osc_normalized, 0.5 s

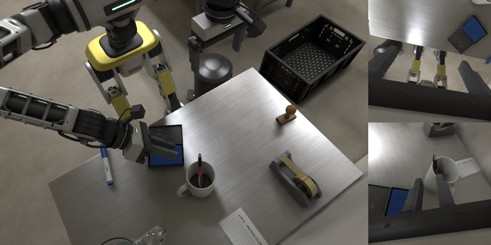R 526 -106 144, 49 65 -57, 86 -26 44, 24. L 443 86 295, 0 0 -100, 0 -100 0, 110. Camera 778 -201 759, -43 24 -87, 54 84 -4

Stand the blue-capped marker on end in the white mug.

[-0.315, -0.231, -0.001, -0.422, -0.089, 0.353, 0.52, 0.000, -0.001, 0.000, 0.000, 0.000, 0.000, -1.00]
